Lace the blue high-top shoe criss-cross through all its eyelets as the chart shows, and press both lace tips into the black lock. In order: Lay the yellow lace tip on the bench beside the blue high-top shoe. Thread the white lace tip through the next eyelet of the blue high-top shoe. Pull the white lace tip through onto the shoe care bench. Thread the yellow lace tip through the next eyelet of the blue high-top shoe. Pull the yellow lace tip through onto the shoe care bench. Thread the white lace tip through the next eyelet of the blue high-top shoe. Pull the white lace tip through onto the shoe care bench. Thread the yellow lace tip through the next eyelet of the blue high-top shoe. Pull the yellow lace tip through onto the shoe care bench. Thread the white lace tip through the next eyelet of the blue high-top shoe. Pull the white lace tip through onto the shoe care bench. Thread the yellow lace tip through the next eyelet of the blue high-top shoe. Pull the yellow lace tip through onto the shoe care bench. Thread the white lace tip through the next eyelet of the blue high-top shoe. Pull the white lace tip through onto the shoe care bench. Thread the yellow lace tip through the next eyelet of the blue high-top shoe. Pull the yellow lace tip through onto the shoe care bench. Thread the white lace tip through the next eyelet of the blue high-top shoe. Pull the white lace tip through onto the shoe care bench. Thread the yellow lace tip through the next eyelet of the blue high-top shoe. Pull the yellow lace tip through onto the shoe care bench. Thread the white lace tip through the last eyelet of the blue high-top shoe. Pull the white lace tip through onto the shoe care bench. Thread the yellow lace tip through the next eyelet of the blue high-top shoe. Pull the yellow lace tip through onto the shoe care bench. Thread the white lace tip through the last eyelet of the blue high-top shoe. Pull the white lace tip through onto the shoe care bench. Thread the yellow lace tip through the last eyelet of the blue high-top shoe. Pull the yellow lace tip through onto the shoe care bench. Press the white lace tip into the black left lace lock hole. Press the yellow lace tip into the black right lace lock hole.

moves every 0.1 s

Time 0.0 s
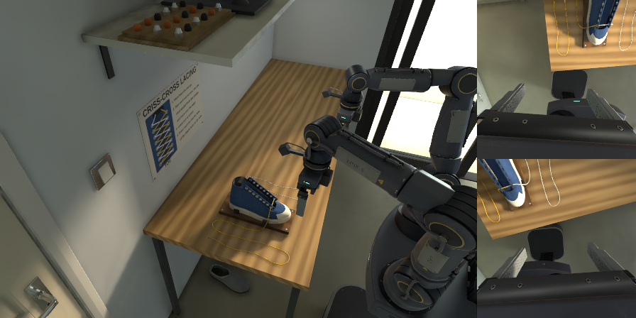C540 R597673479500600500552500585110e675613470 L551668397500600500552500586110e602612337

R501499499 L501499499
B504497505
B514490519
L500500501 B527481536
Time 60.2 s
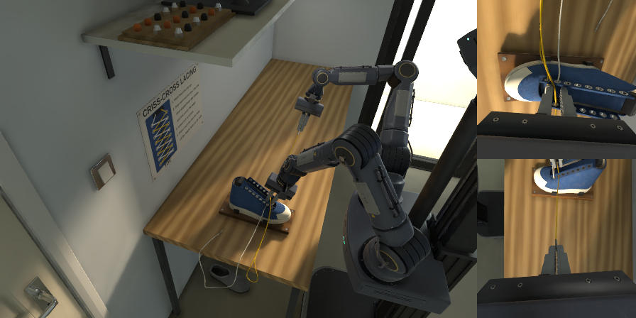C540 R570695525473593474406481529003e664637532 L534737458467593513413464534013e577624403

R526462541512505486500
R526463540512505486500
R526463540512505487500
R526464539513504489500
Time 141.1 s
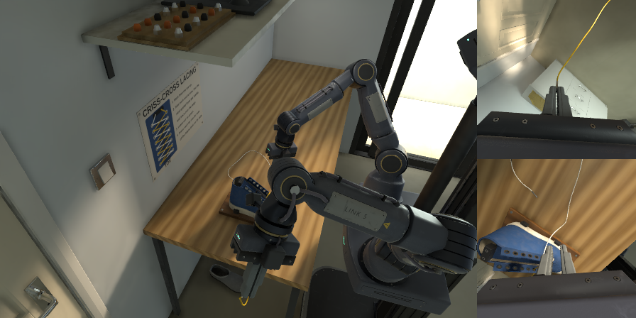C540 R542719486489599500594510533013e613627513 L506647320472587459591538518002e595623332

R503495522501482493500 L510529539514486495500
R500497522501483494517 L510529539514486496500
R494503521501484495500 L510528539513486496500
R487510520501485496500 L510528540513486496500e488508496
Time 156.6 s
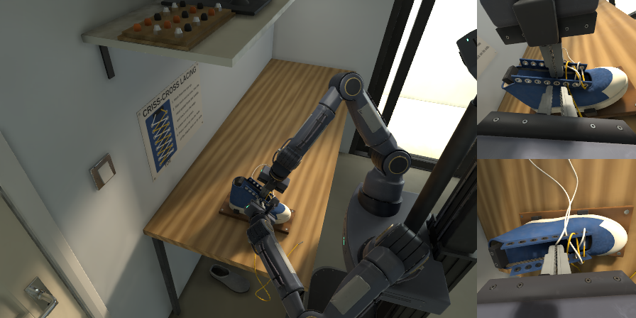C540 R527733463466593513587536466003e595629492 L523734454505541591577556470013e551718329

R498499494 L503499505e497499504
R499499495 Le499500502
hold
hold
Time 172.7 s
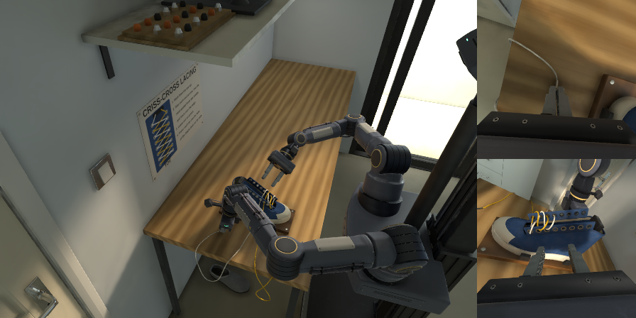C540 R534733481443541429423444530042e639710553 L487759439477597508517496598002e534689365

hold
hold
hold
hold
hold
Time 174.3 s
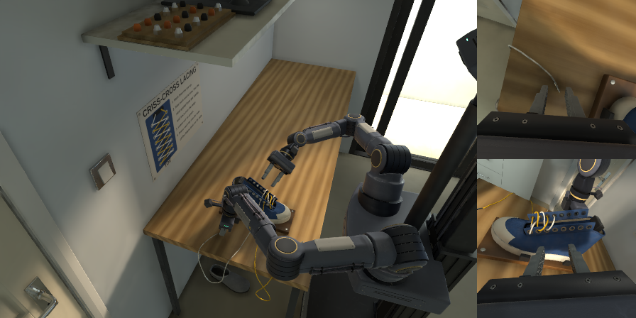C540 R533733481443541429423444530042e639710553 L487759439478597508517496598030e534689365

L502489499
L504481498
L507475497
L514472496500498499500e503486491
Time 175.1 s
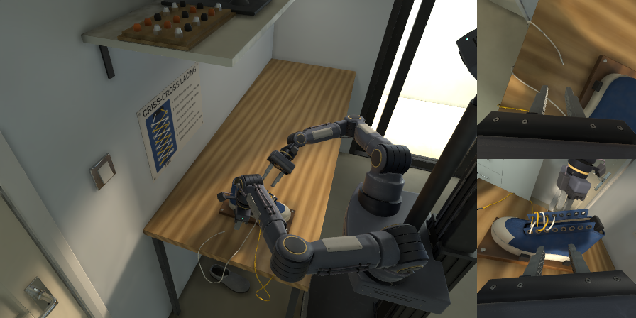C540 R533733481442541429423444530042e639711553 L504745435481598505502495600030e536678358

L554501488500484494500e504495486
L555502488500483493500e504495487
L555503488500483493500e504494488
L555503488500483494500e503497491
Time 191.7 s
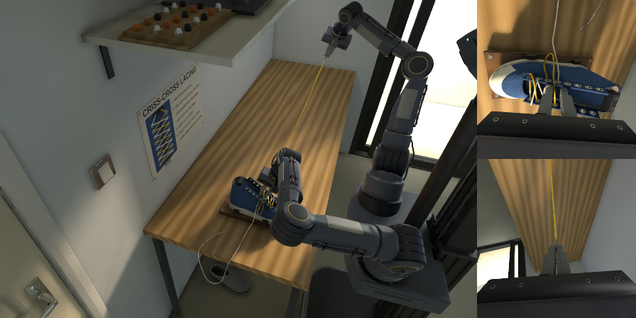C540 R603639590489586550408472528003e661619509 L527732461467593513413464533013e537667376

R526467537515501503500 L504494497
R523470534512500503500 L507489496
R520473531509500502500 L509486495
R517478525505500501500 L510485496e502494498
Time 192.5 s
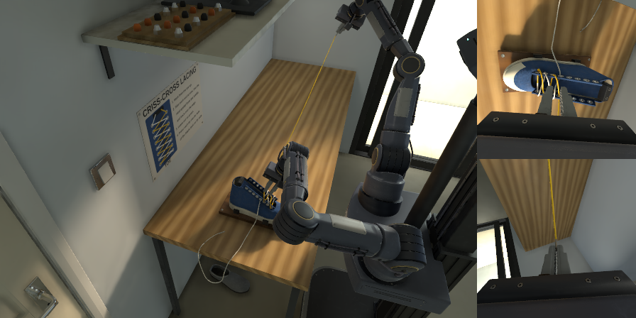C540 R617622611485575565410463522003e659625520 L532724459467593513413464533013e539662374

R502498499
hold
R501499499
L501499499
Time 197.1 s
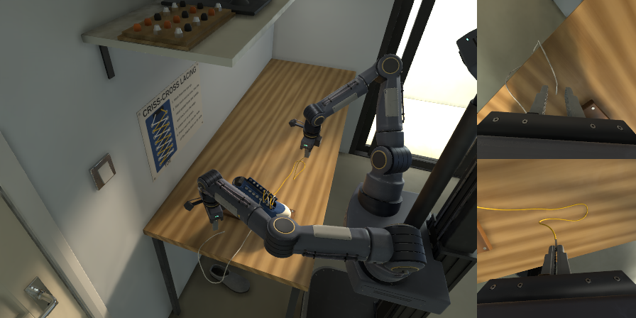C540 R579727512505599514550486585003e641629526 L479748436500600499465501593030e533687380

R502540468506515501500e453522513
R503540467506515501500e448524508
R504539466506514501500e443526503
R504537465506513501500e441529497
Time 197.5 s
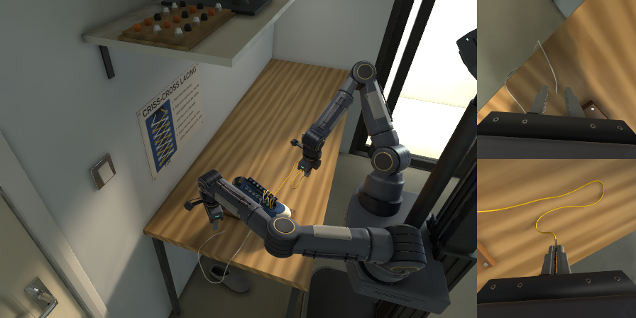C540 R580743499508597521566479572003e620638530 L479748437500600499464501593030e533687380

R505532465505511501500e445528491
R505528465504509501500e449527486 L502499499
R506520465503507501500e456523483
R506515466
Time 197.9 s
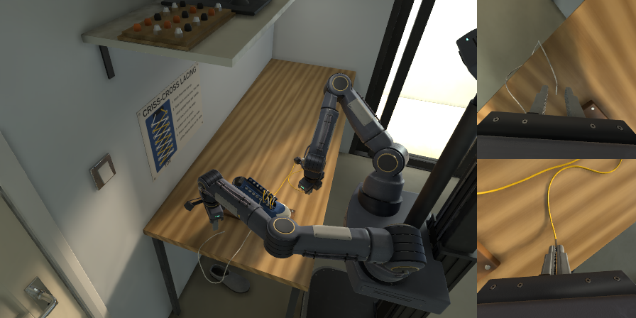C540 R581755485510596526575475561003e599649525 L479747436500600499464501593030e533687380

R505509471501502500500
R504506476500501500500 L501499500
R503504483
R502502489500500500528
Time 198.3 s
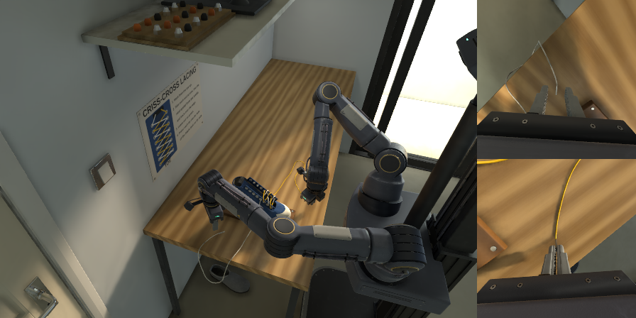C540 R583759475511596527576475560003e589653519 L479747436500600499464501593030e533687380

hold
R501500498
hold
hold
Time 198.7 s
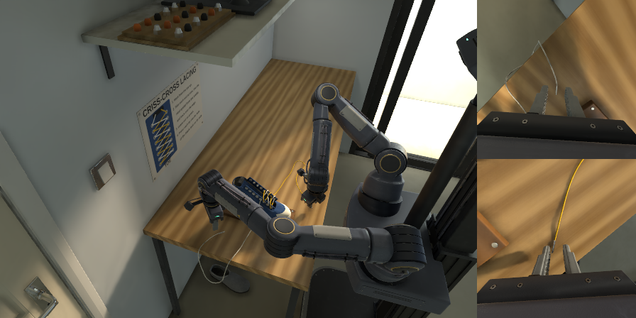C540 R583759474511596527576475560030e588654518 L479747436500600499464501593030e533687380

hold
hold
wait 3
R501499501
hold
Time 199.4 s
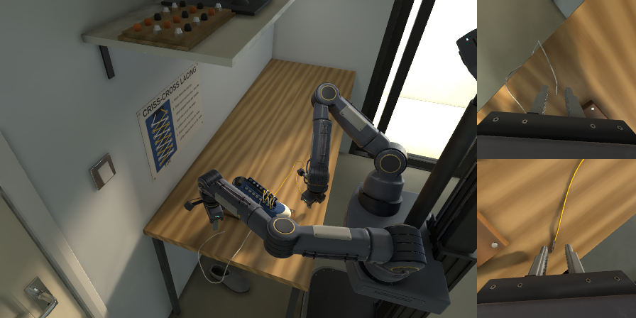C540 R583759474511596527576475560031e588654518 L479747436500600499464501593030e533687380

hold
R500500500
hold
L501500500500500500494
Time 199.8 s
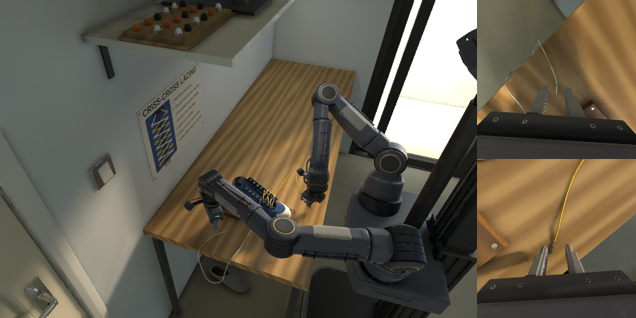C540 R583759474511596527576475560031e588654518 L479747436500600499464501593030e533687380

R501497500 L502503500
R501493500 L504508501
R501486500 L506517502501499500494
R501481499e511488505 L507524503501499500494
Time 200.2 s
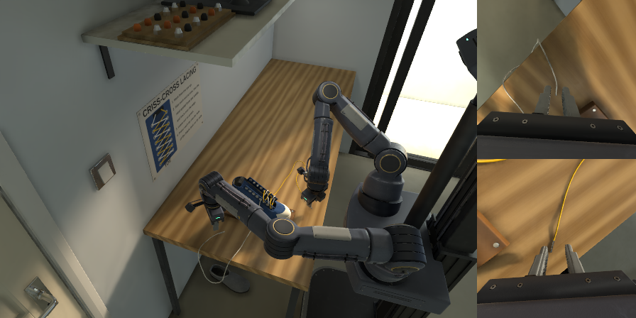C540 R583756474511596527576475560031e590651518 L480751437500600500464500593019e533689380

R501476500 L508526503500499500500
R501474500 L507524503500499501500
R501474500 L505520502e500515499
R501477499 L503514500501499500500e500511500
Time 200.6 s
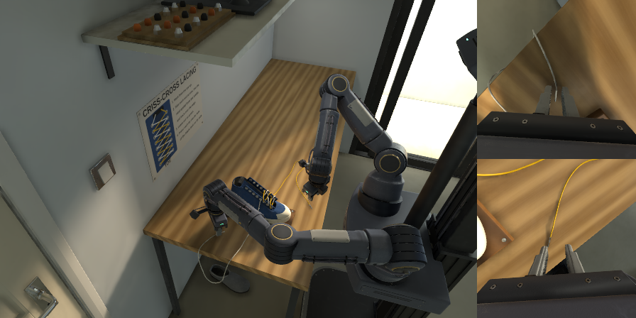C540 R583746474510596527576475560031e596644519 L482761438500600500463500593018e533694379

R501484500 L502508500e499507503
R500490500 L501503500
R501496500 L501502500
hold
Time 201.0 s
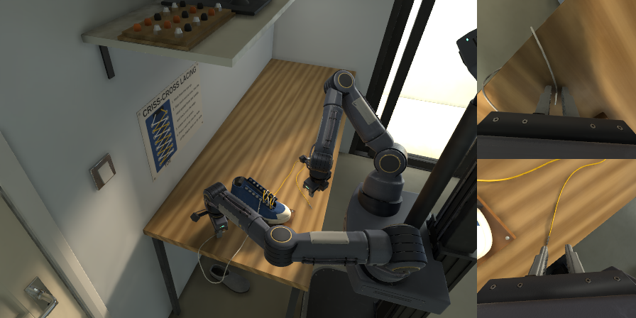C540 R583741474511596527576475560031e599641519 L483764438500600501462500592018e533695379

hold
L501499500500500500494
hold
hold
hold
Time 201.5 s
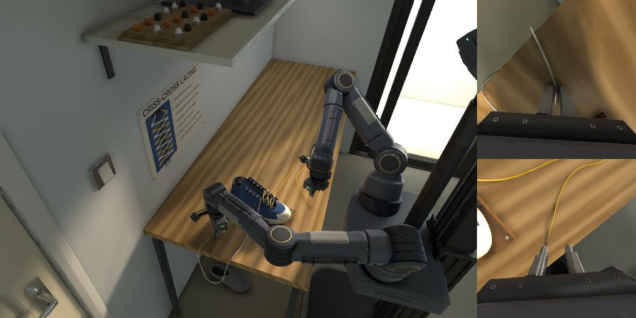C540 R583741474511596527576475560031e600641519 L482764438500600501462500592012e533695379

L501499499500500500496
hold
L501499499500500500497
hold
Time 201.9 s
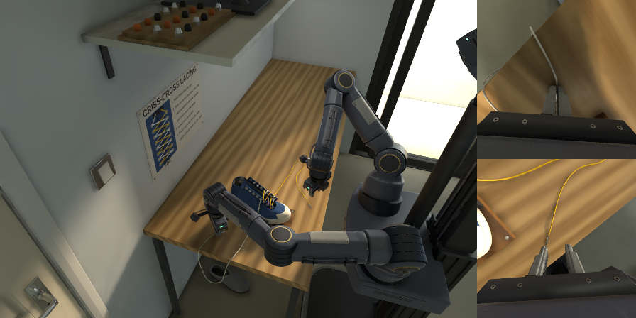C540 R583742474511596527576475560031e599641519 L482764438500600500462500593003e533695379

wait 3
L501500500500500501504
R499499500499499500500 L501496500
R497498502499497500500 L501490500
R493498505498494500500 L503481500500499500500
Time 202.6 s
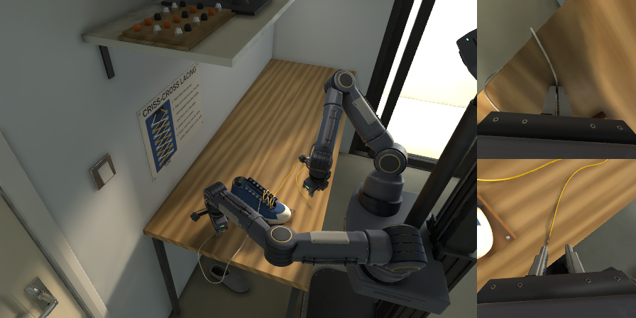C540 R582741474510596526575475561031e600641520 L482762438500600500462499592003e533694378

R488497508496490500500 L506471500501498500500
R483497511495487500500 L511465500502494502500e500482486
R480496514494484500500 L518465501503490503500e501483479
R478496515494482500500 L525467502504487504500e502483475
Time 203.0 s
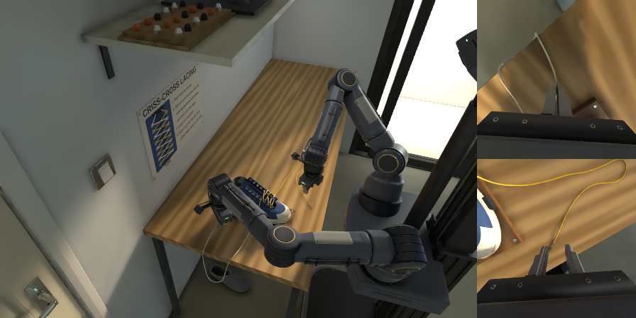C540 R576740479507598521563480575031e605642524 L487750439497600503455496589003e533687373

R478495515494482501500 L529470502505484505500
R478496514493482500500e512510517 L532473502506482506500
R478496514493482500500e510513516 L532475502506482506500
R477496514493482500500e508513515 L532475502506482505500
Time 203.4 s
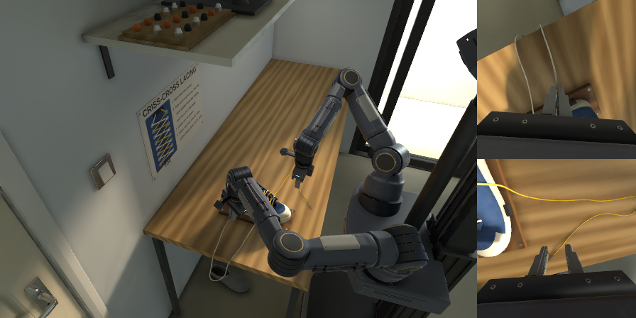C540 R566739485502599512542488590031e611645531 L499739439487599509436485575003e535679362

R477496514494482500500e506512513 L533474502506482505500
R478496514494482500500e505513512 L533473502506482506500
R480496513494482501500e504513511 L533474502506481506500
R482496511495482503512e505512510 L531475503506482506500
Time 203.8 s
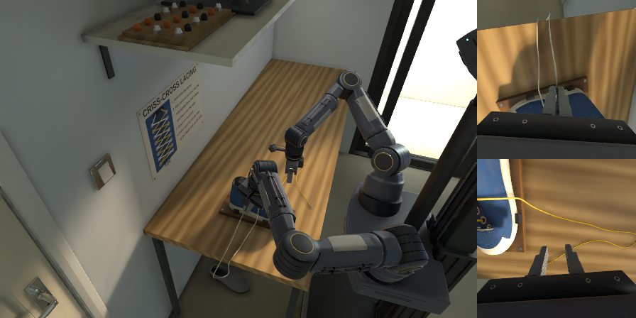C540 R557737491500600503518497598031e613650536 L512728440476596512421473555003e538670356

R484496508496483506500e506509509 L529478505506484505500
R486497504498484508500e507507508 L526484510505486504500
R489497501499485511500 L521491518503490503500
R491497499499486512500 L515500527502494502500
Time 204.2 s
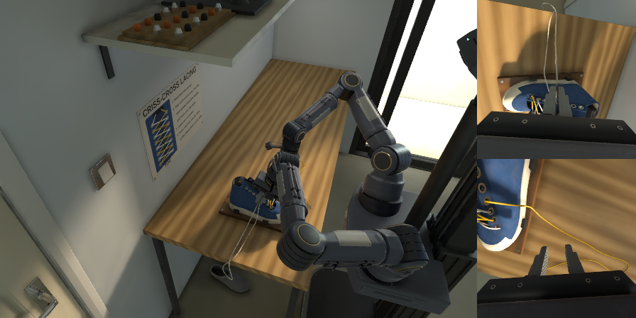C540 R551736493489599498494501600031e616653539 L522722445467594513414465536003e540663359

R492497499499486513500 L510506533e493505535
R491497498499486513500 L507510534e492511536
R492497497498486513500 L504510529e495509531
R492496497499485513500 L503507520e497507522
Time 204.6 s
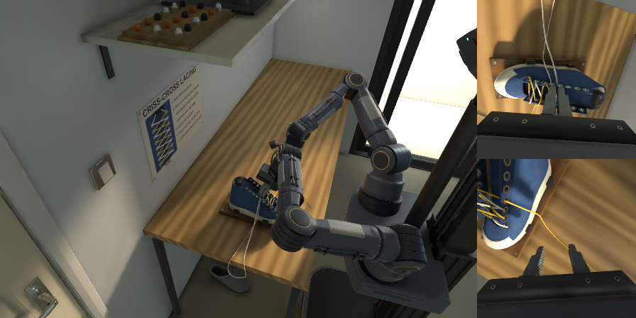C540 R547735493472596493474500597043e622654542 L525725458467593513413464534003e537666372

R493496497499485513500 L502504512
R492496497499486513500 L501502505
R492497497498486513500
R492497497499485513500
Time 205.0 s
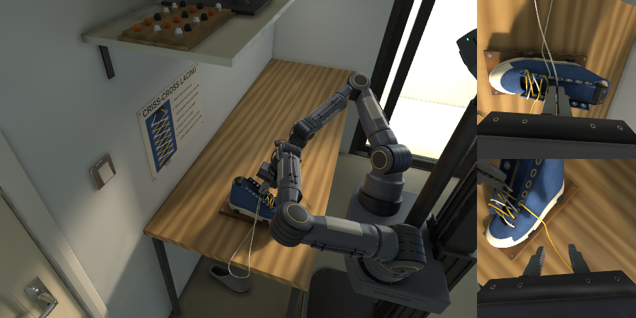C540 R544734492458589484455495589043e628658546 L526727461466593513413464534003e537667376

R493496497499486513500e514519511 L501499499500499500500
R493495496499486513500
R493496497499486513500
R493496496499486513500
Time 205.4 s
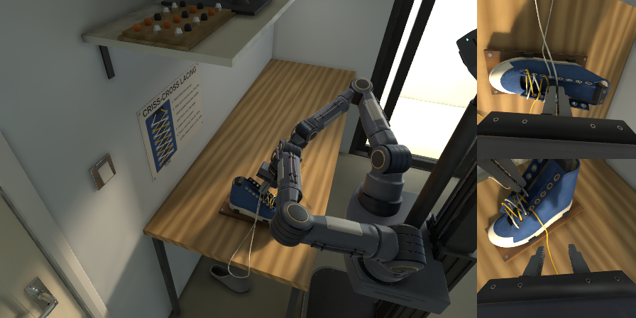C540 R540732491447580473440486579043e634665550 L526726461466593513413464533003e537667376

R494496496498485513500
R494495496498485513500
R494496497499486513500
R493495496499486514500
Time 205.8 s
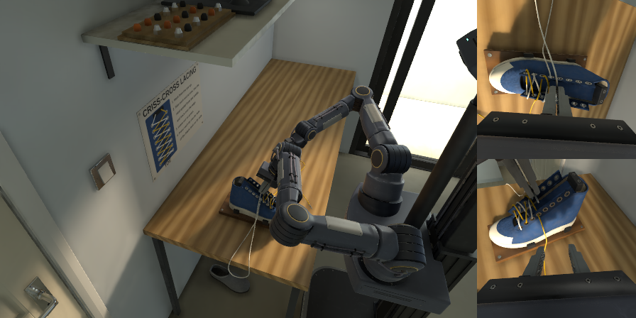C540 R537731490440569460428475565043e639677553 L526726461466593513413464533003e537667376

R494496496499486513500
R494496496499486513500
R495495496499485513500
R495495496499485513500
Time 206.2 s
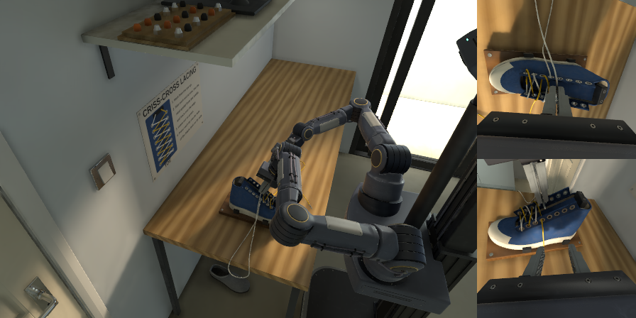C540 R535730489438557446422463550043e641694555 L526727461466593513413464533003e537667376

R495495495499485513500
R496497494499487513500
R496499493499488512500
R495502491499490509500
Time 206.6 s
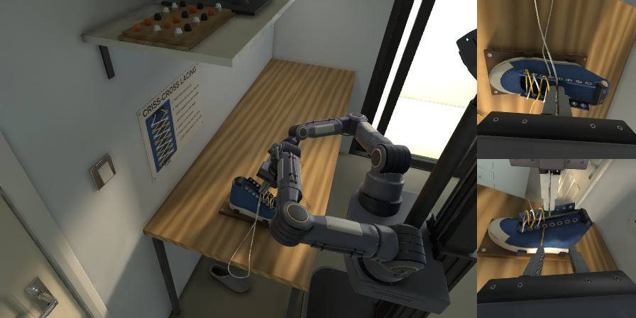C540 R533729487440545434422449536043e641711553 L526727461466593513413464533003e537667376

R494504488500492506500e488525492
R495505488500495504500e490517494
R497505490
R499504494
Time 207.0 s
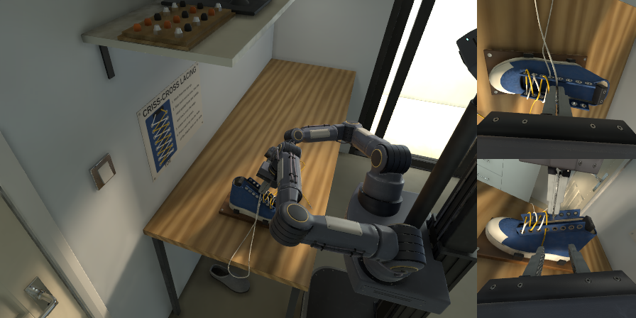C540 R530731483443541429422444530043e637718551 L526727461466593513413464533003e537667376

hold
R501500498
hold
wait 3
R500499498
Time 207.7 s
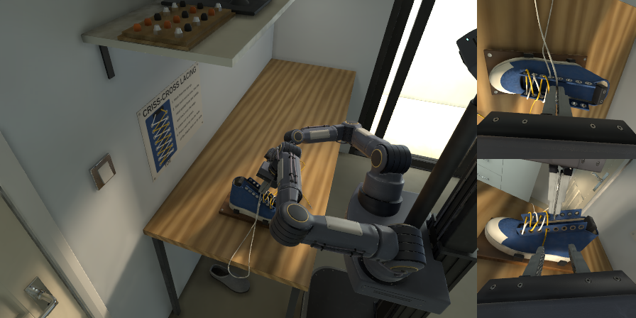C540 R530731482443541429422444530043e637718551 L526727461466593513413464533003e537667376

hold
hold
hold
hold
R501499499
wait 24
R501499499500500500494 L500500499
L499502500
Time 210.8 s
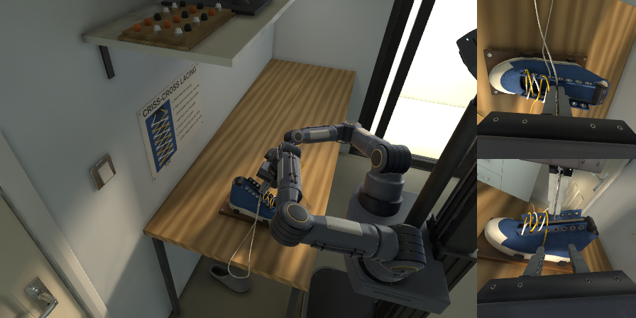C540 R530731482443541429422444530043e636718551 L525727461466593513413464533003e537667376

L497504500
L496506501
R500499499500500500494 L496507501
L496507501
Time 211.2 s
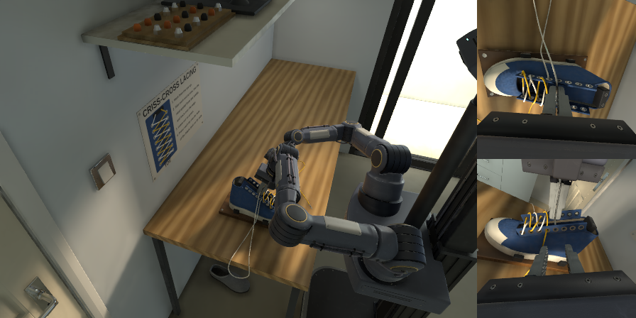C540 R530731482443541429422445530031e636718551 L524729462466593513413464533003e536669377

R501499499500500501494 L497505501
R501499498 L498503500
R499499495501500500494
R497499491
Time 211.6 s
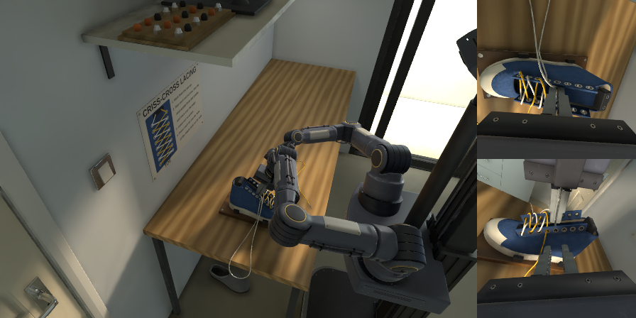C540 R530731481443541429423444530019e636718551 L523731463466593513413464533003e536670377

R495499486500500500495 L501499500
R494499483 L502499502
R495499483 L503499505
R496499485 L503499506
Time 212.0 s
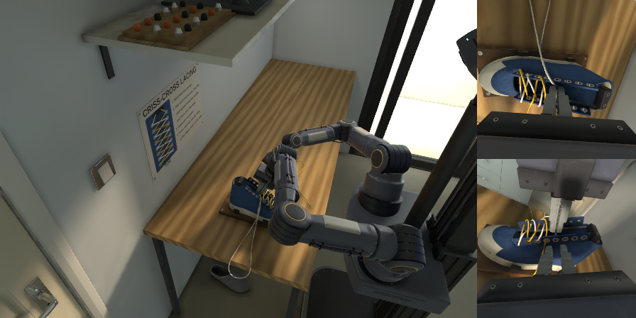C540 R527731475443541429423444530014e631716550 L523731464466593513413464533003e536669378

R497499489 L504499507
R498499493 L504499506
L503500505
R501499498 L502500503
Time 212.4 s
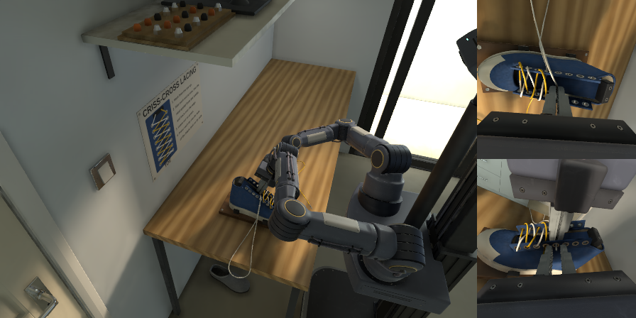C540 R526731473443541429423444530014e629715550 L524731467466593513413464533003e536669381

hold
R501499499 L501499500
R501499499501500500495e500504499 L501499499
Re499503499
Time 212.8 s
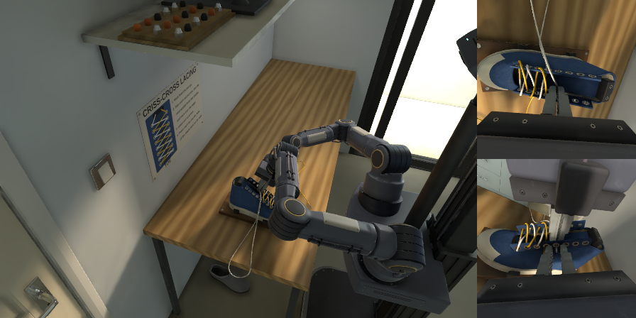C540 R526731473443541429423444530014e629715550 L525731467466593513413464533003e537669382

hold
hold
R500499499500500500497
hold
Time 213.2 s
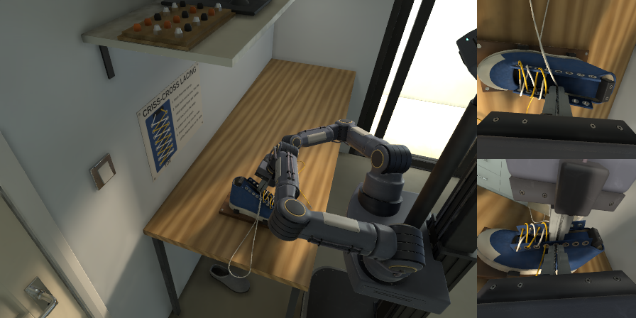C540 R526731473443542429423444530003e629716550 L524731467466593513413464533003e537669382

hold
hold
R501499499500500501497 L501499499500500500510
hold
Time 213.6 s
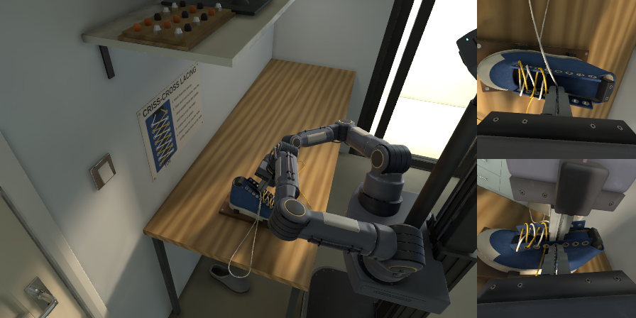C540 R526731473443541429423444530002e629716550 L524731467466593513413464533003e537669382

hold
R501500499500500500504
hold
hold
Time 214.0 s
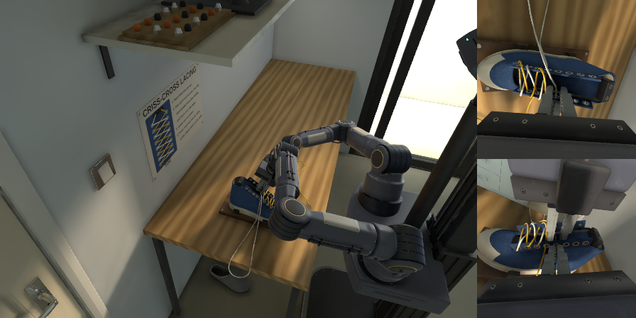C540 R526731473443541429423444530002e629716550 L524731467466593513413464533013e537669382

R501499500 L500499498
R502499502 L500498495
R503498507 L499497491
R505497513501501499500 L498497488e499501489
